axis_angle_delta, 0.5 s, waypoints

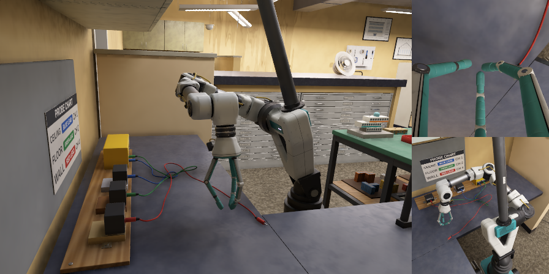R 414 288 805, -6 20 -98, -99 6 8, 16, tips 0 -24 200, 8 5 199, -8 5 199. Base. Camera 624 1034 1223, -17 -95 -26, -99 16 3

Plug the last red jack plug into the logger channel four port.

position: -6.6 -0.8 -1.3; rotation: -0.02 -0.08 1.00 22.2; gripper: 1.5; thumb: 0.0 0.0 0.0; index: 0.0 0.0 0.0; middle: 0.0 0.0 0.0
base: 0.0 0.0 0.0
